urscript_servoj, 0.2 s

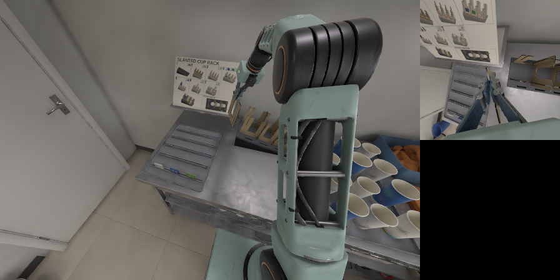R joints -26 31 -19 73 27 58 -22, 659 220 1202, 31 30 -90, 41 -90 -16, 3. Torso joints 434. Base. Head 17 47. Camera -4 158 1571, 65 20 -73, 29 -96 0
servoj([-0.4528, 0.5463, -0.3258, 1.2756, 0.4799, 1.0051, -0.3768])
rq_move(250)
set_torso([0.434])
set_base([0.000, 0.000, 0.0000])
set_head([0.2967, 0.8187])

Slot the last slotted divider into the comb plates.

servoj([-0.4047, 0.6008, -0.4051, 1.1385, 0.5146, 1.0967, -0.2874])
rq_move(255)
